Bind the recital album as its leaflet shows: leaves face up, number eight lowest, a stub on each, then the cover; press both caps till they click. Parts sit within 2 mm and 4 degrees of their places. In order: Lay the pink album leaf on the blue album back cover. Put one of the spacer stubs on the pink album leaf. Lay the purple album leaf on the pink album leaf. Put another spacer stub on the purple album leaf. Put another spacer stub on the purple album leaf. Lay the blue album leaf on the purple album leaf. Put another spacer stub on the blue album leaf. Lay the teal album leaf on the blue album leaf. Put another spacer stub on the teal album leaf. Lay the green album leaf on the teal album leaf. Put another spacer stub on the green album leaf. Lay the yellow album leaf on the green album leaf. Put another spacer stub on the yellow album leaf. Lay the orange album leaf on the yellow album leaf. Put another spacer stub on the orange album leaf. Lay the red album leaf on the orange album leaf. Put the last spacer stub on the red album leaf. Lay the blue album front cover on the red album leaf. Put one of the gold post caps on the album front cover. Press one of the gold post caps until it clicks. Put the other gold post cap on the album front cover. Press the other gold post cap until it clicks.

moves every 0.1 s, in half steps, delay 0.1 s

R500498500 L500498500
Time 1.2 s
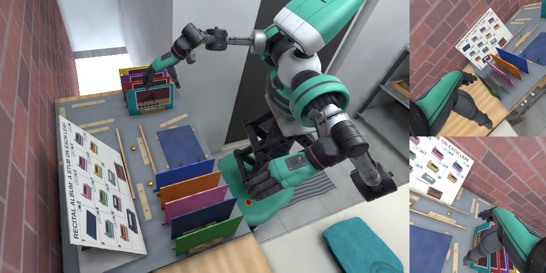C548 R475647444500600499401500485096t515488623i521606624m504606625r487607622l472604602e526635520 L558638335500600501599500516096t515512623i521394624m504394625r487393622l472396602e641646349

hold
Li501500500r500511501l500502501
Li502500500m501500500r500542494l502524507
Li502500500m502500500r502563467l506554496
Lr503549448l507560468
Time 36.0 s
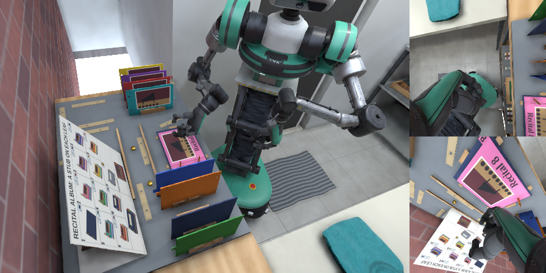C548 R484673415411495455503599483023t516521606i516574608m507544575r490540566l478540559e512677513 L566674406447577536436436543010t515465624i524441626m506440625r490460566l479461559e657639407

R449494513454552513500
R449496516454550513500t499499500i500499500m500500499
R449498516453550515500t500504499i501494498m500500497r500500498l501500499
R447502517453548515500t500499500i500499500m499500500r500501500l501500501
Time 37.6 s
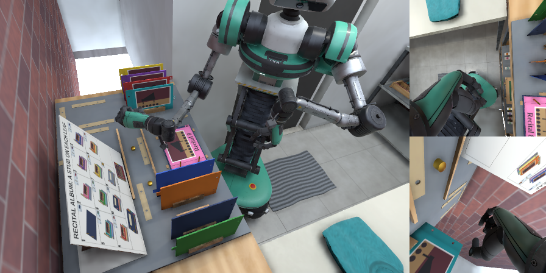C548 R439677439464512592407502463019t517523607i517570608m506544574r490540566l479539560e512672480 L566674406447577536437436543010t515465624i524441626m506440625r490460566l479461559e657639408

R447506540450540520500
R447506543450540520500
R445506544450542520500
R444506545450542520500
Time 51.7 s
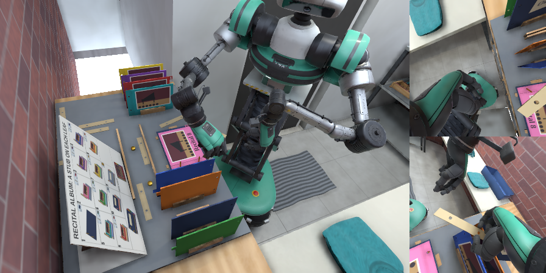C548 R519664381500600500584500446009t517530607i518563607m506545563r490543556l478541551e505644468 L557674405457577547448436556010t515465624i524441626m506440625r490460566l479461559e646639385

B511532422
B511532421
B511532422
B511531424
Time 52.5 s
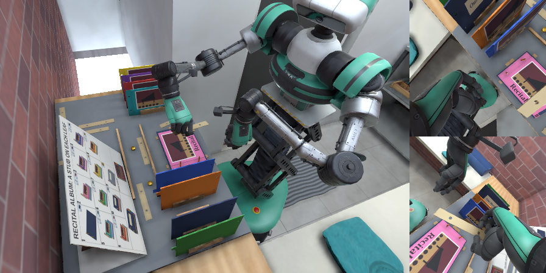C548 R495664404500600500552500415009t517530607i518563607m506545563r490543556l478541551e520644488 L539674409482577562478436573010t515465624i524441626m506440625r490460566l479461559e610639352

B505517458
B504513468
B503509479
B501505490
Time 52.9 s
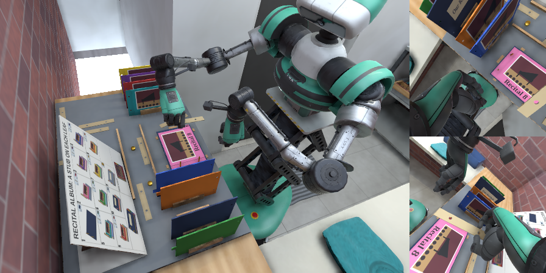C548 R490664412500600500541500409009t517530607i518563607m506545563r490543556l478541551e526644493 L534674412490576564488436576010t515465624i524441626m506440625r490460566l479461559e597639346

hold
hold
hold
hold
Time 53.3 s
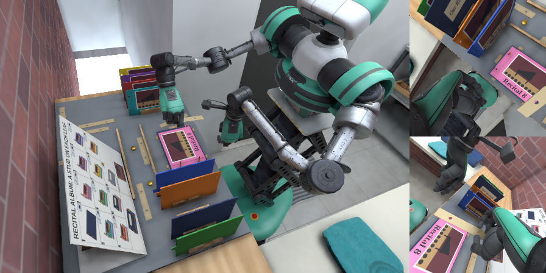C548 R489664414500600500539500408009t517530607i518563607m506545563r490543556l478541551e527644493 L534674412491577564489436576010t515465624i524441626m506440625r490460566l479461559e596639345

hold
R501500499 L504500499498514513500
R501502499 L508504500497530525500
R502502496 L510506499494544537500
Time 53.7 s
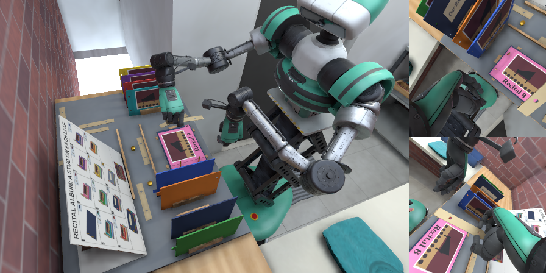C548 R489664414500600500539500408009t517530607i518563607m506545563r490543556l478541551e527645493 L534674412491577564495436576010t515465624i524441626m506440625r490460566l479461559e597639344

R503504494 L511508497492554546500
R503504494 L511508495489558549500
R504506493 L511508495486558549500
R503506492 L509506495482556551500
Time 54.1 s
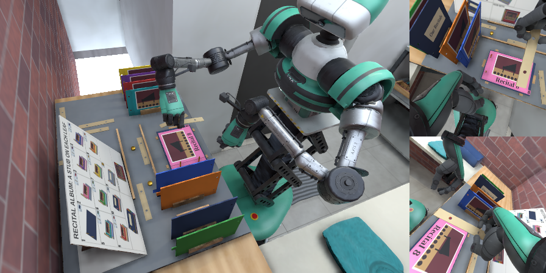C548 R490666413500600500539500408009t517530607i518563607m506545563r490543556l478541551e527645493 L536677412491578562543447573010t515465624i524441626m506440625r490460566l479461559e609638338

R502508493 L507506493478554552500
R502510493 L506504492473552550500e563482479
R503512492 L504504490468550550500e557482484
R503512492 L503504489463546552500e554488490
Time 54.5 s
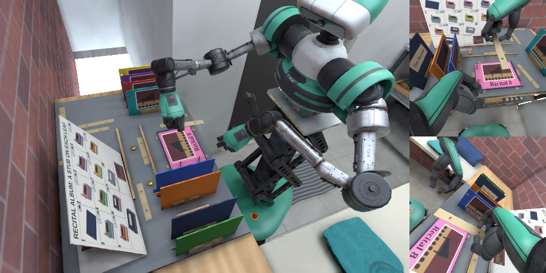C548 R490668411500600500539500408009t517530607i518563607m506545563r490543556l478541551e528646492 L538679410485583554584482552010t515466624i524441626m506440625r490460566l479461559e623635333

R503512492 L503504489459542550500
R504514490 L503504486456538550500
R503514489 L500504486454536550500
R503516489 L502504487449532548500
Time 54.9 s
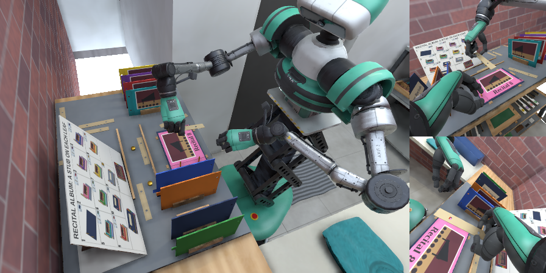C548 R491671409500600500539500408009t517530607i518563607m506545563r490543556l478541551e529647491 L538680406467588535594528520010t515466624i524441626m506440625r490460566l479461559e634633331

R506516489 L499504487447526548500
R506516489500502500500 L499504487444524548500
R504516490 L499504487442522547500
R503516489 L499504487442518547500e508514506
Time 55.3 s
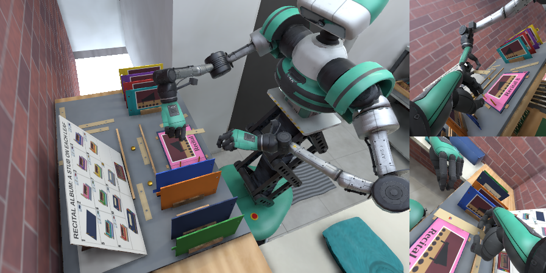C548 R492675406500600500539500408009t517530607i518563607m506545563r490543556l478541551e530648489 L537681403441580510578560481010t515466624i524441626m506440625r490460566l479461559e640634332

R505514487t501508496i501492497 L496504487440514547500
R505514487 L495502489437512544500
R505516487 L495502489435512542500
R506516489 L496502490435508540500
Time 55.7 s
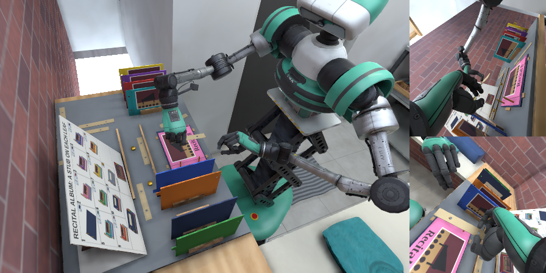C548 R493679404500600500538500408009t517530607i518563608m506545563r490543556l478541551e530649488 L535682399418555486552564443010t515466624i524441626m506440625r490460566l479461559e641637333

R506514489 L495500491433506537500
R505514487 L493500493430504534500
R505516487 L493498493429500532500
R505516487 L494498494430496528500
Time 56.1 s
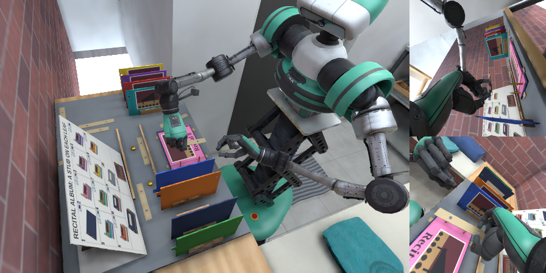C548 R494683401501600500538500408009t517530607i518563608m506545563r490543556l478541551e531650486 L534681396406518472533538414010t515466624i524441626m506440625r490460566l479461559e640640334

R506514489 L496496496429494524500
R506514489 L496492498427490520500e490508504
R504512490 L496492501428488514500
R503512492 L498490504432486510500
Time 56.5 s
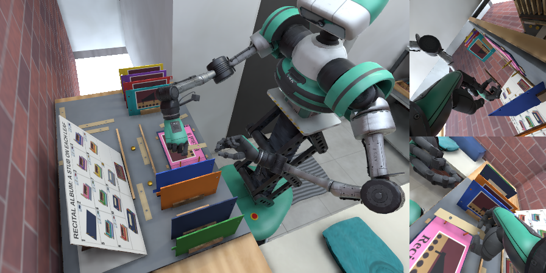C548 R495687398501600500538500408009t517530607i518563608m506545563r490543556l478541551e532650484 L533679395407484468533494406010t515466624i524441626m506440625r490460566l479461559e639642335

R504512493 L500490506439484506500
R504510493 L500486508443480502500
R503510494 L501486513443478499500
R502510496 L503484514444476496500
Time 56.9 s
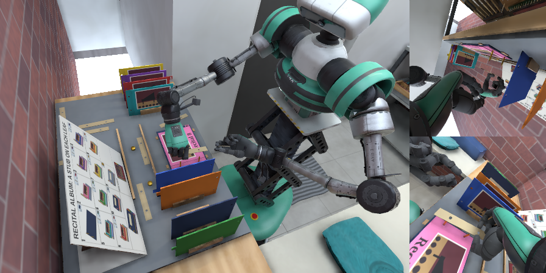C548 R496690397501600500538500408009t517530607i518563608m506545563r490543556l478541551e533650483 L533677396412464470545454423010t515466624i524441626m506440625r490460566l479461559e638645337

R502508496 L504484516444474493500e473530518
R500506497 L507480521442470492500e463540527
R501506499 L508478526439464489500e457552541
R500504500 L508476531438460484500
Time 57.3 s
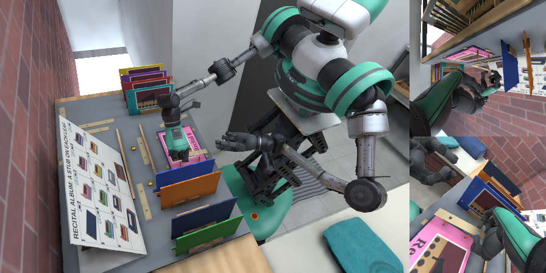C548 R496692396501600500538500408009t517530607i518563608m506545563r490543556l478541551e534651482 L533673400416455471554426459010t515466624i524441626m506440625r490460566l479461559e633651341

R501504501 L509474533440460483500
L509478530452466488500
R500502500 L508484523466474491500
L504490513482484495500
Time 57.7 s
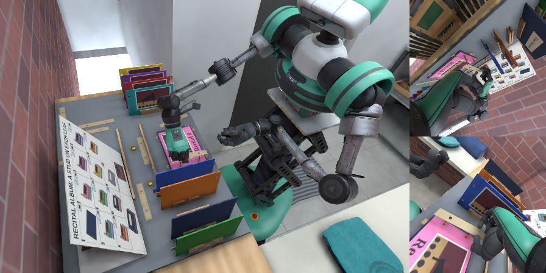C548 R496694396500600500538500408009t517530607i518563608m506545563r490543556l478541551e534651482 L535669406419451469549413509010t515466624i524441626m506440625r490460566l479461559e623664353

hold
hold
hold
hold
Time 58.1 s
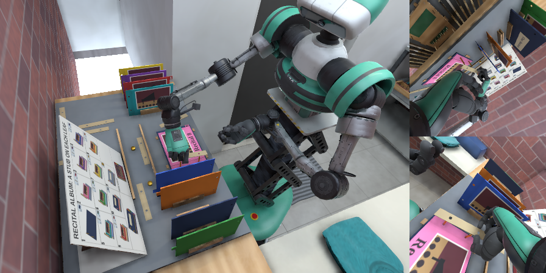C548 R496694395500600500538500408009t517530607i518563608m506545563r490543556l478541551e534651482 L536668408420450467546413519010t515466624i524441626m506440625r490460566l479461559e620666358

L500496500
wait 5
R500498503
L499498501
hold
hold
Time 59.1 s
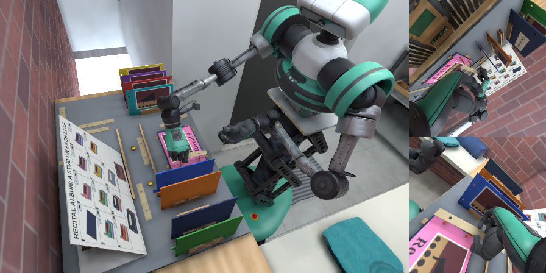C548 R496694396500600500538500408009t517530607i518563608m506545563r490543556l478541551e534651482 L536667408420450467546413519010t515466624i524441626m506440625r490460566l479461559e620666358

hold
R503506500503502492500
R503514500507504482500
R500516500509504480500
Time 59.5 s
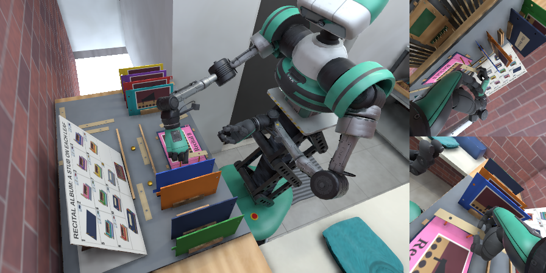C548 R496695396505600502537500407009t517530607i518563608m506545563r490543556l478541551e534651481 L536667408420450467546413519010t515466624i524441626m506440625r490460566l479461559e620666358

R501512499507502485500
hold
R501500501
hold
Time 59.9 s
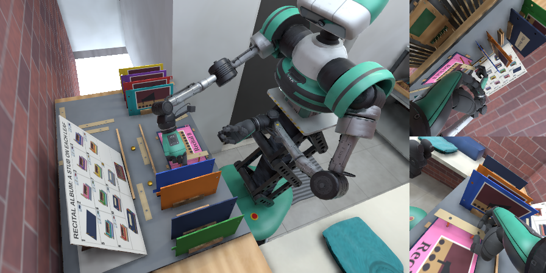C548 R497698396514599506536500407009t517530607i518563608m506545563r490543556l478541551e534647476 L535668408420450467546413519010t515466624i524441626m506440625r490460566l479461559e620666358

hold
hold
R500508500500500497500
R501516501
R501516501501498499500
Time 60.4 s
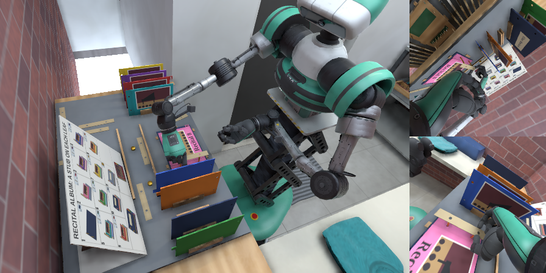C548 R497699396515599506536500407009t517530607i518563608m506545563r490543556l478541551e534647475 L536667408420450467546413519010t515466624i524441626m506440625r490460566l479461559e620666358

R500512500
R500506500500500500500
hold
hold
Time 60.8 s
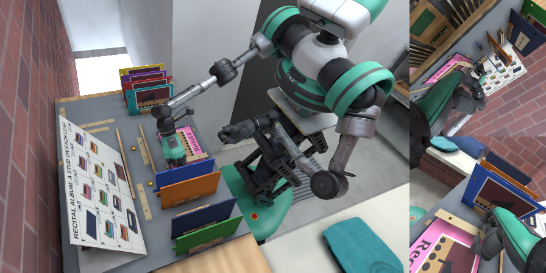C548 R497702396516599507537500407009t517530607i518563608m506545563r490543556l478541551e534646474 L536667408420450467546413519010t515466624i524441626m506440625r490460566l479461559e620666358

hold
hold
R501500499
R501502499
R500504500
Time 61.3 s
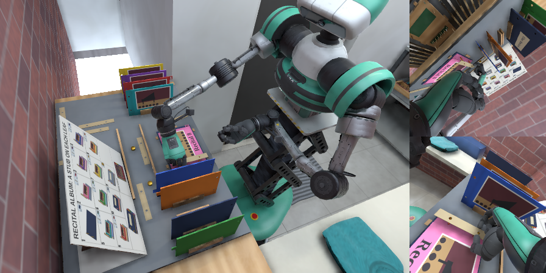C548 R497703396516599507537500407009t517530607i518563608m506545563r490543556l478541551e534647474 L536667408420450467546413519010t515466624i524441626m506440625r490460566l479461559e620666358

R501506501
hold
hold
R500498500
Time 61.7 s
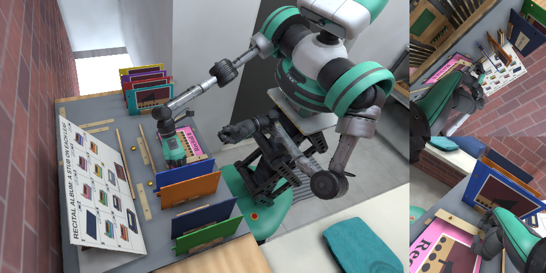C548 R497704396516599507537500407009t517530607i518563608m506545563r490543556l478541551e535647474 L536667408420450467546413519010t515466624i524441626m506440625r490460566l479461559e620666358

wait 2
Rt500505498i501494497
Rt500502499i500498499
Rt500499500i500501500
Rt500498500i500502500
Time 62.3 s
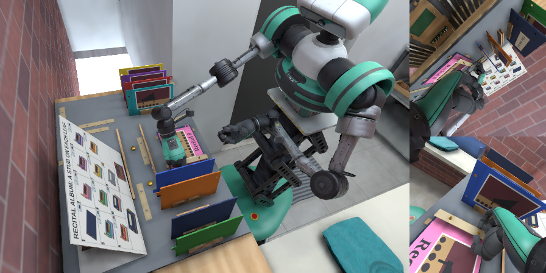C548 R497704396515599507537500407009t517530607i518563608m506545563r490543556l478541551e535647473 L536667408420450467546413519010t515466624i524441626m506440625r490460566l479461559e620666358

Rt500497500i500502500
Rt500494500i499506500m500499504r500500503l500500502
Rt500496500m500498507r500499504l500499503
Rm500498507r500497504l501498506
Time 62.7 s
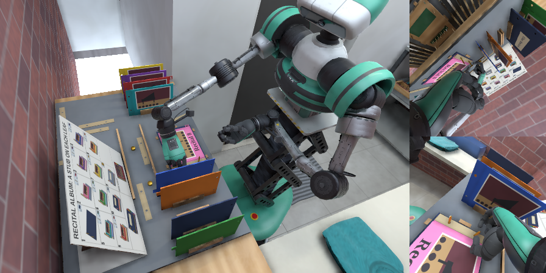C548 R497704396515599507537500407014t517527607i517566608m506544564r490542557l478541551e535647473 L536667408420450467546413519010t515466624i524441626m506440625r490460566l479461559e620666358

R501492501m500500506r500498505
R501472501m500501504r500499505l500500503
R500450500m500501503r500501503l500500502
R500432500r500500502l500500502
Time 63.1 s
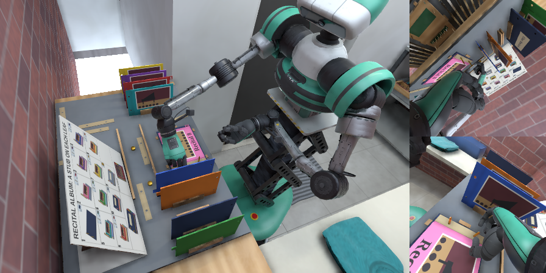C548 R497702396515599507537500407017t517524607i517570608m506543573r490540563l479539557e534647474 L535667408420450467546413519010t515466624i524441626m506440625r490460566l479461559e620666358

R501422501r500500502
R501428501
R500444500
R500468500
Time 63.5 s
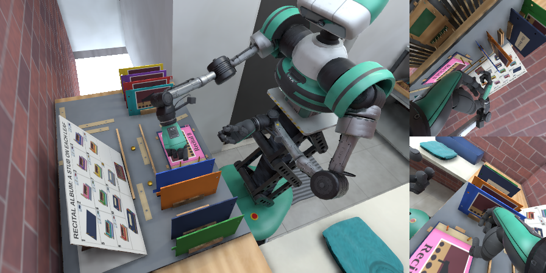C548 R497687396515599506536500407018t517524607i517570608m506544574r490540566l478539559e532645477 L536667408420450467546413519010t515466624i524441626m506440625r490460566l479461559e620666358

R500488500
hold
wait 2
Rt500500501i500501502m500500501
Rt501494508i500508510m499501511
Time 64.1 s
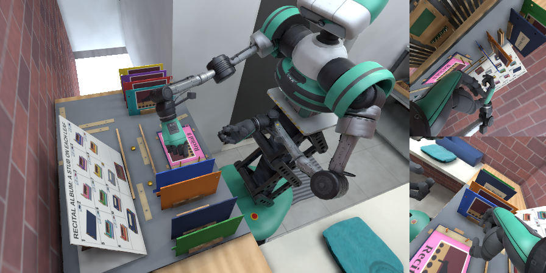C548 R497683396515599506537500407018t517524607i517570608m506544574r490540566l478539559e531644476 L536667408420450467546413519010t515466624i524441626m506440625r490460566l479461559e620666358

Rt501482516i502522516m499510532
Rt501472515i503530512m499539546
Rt498472507i505524504m501559536
Rt499483501i503509501m501550516
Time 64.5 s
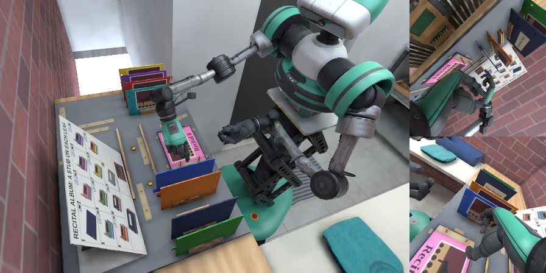C548 R497683396515599506537500407068t518500624i519599625m505568619r490540566l478539559e531644476 L536667408420450467546413519010t515466624i524441626m506440625r490460566l479461559e620666358

Rt498493499i504503500m501524501
Rt499497499i503501500m501508499
hold
hold
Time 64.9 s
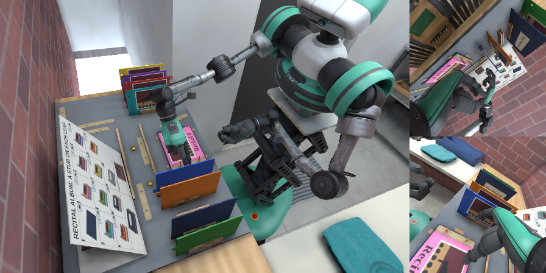C548 R497683396516599506537500407096t516488623i524605625m506606625r490540566l478539559e531644476 L536667408420450467546413519010t515466624i524441626m506440625r490460566l479461559e620666358

Ri500501500
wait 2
R492480521497512491500t499510501i500495501m500494500 L499498501t500506500i500494500m500495500
R483462543495526483500t499516502i500490501m500489500 L496500504t500508500i500492500m500492500
R472448566492540477500t500515501i500490500m500488500 L494502508
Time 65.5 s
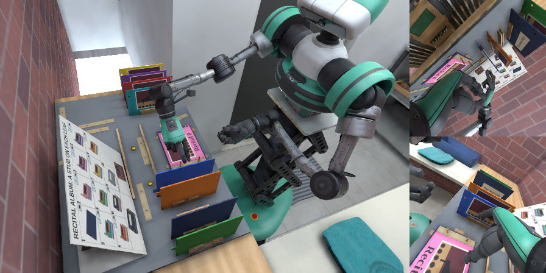C548 R496680399520598504530498405093t515494624i524600626m507603625r490540566l478539559e531645478 L535668408420450467546413519016t515469624i524438625m506437625r490460566l479461559e620667358

R467440581489552471500t500512500i500493499m500488500 L493502510
R463436588489556469500t500510500i500492499m500488500e505532589 L493502510
R464438587491558470500t500512500i500489500m500488500e508526586 L491504508
R464442584492560472500t500512500i500489500m500488500 L489506508
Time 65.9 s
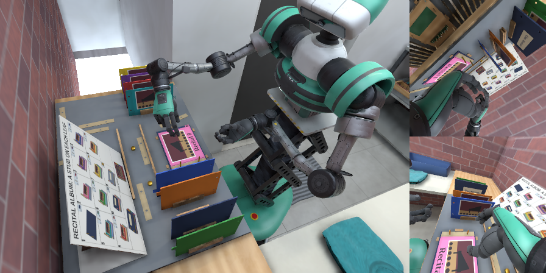C548 R489667416537592485491488401062t515510625i524588625m507586625r490540566l478539559e531651495 L534669410420450467546413519025t515473624i524433626m506432625r490460566l479461559e619668359

R464446584495562474500t500510500i500488500m500488500 L487504512
R466450586495562477500t500509500i500488500m500488500 L486506514
R467454584496562479500t500509500i500488500m500488500 L486506514
R468460583499562482500t500501500i500498500m500499500 L484508515
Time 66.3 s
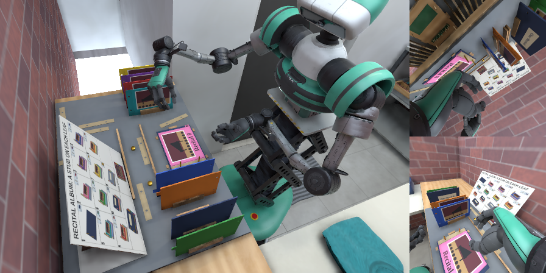C548 R481656433541583462445489417033t515523625i524572626m507571625r490540566l478539559e535656512 L531671413420450467546413519026t515473624i524433626m506432625r490460566l479461559e616669362

R471464580500564486500t501507498i500496499m500496499r500500499l501500499 L483508517
R476470579502564487500t500503500i500495500m500497500r500501500l501500500 L483508517
R478474579502564487500t500505499i500496499m500496499r500500499e534510547 L483510517
R480478577502564490500t500499500i500499500m500499500r500500501 L481510515
